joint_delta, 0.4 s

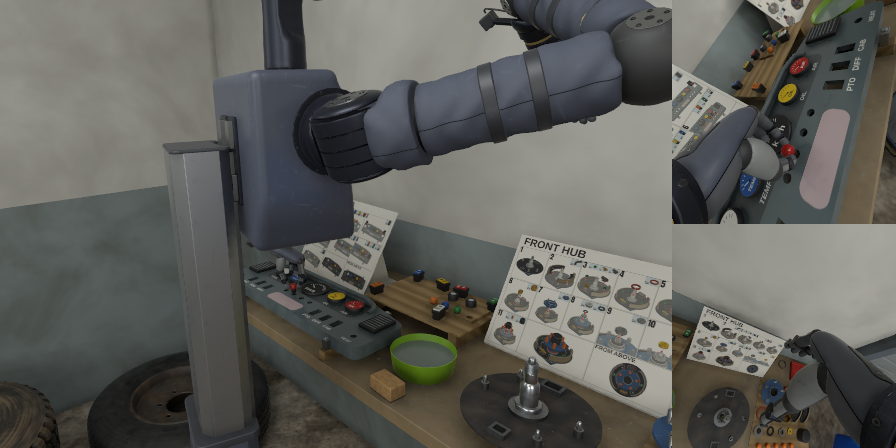R joints 109 47 -74 116 80 -98 66, 490 -165 1439, 0 0 -100, 100 0 0, 96, tips 15 -12 123, 21 106 124, 4 106 125, -13 107 122, -28 104 102. L joints -52 98 -38 102 -102 -37 167, 194 470 941, 4 -1 -100, -88 47 -3, 6, tips 16 -32 124, 15 -62 125, 6 -45 63, -10 -43 56, -22 -42 51. Torso joints 935. Base. Camera -215 -794 1492, 39 88 -27, 91 -41 -3

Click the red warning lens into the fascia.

L499483514487474515519494t501489497i502512496m500500500r500500500l501501500 B500500500
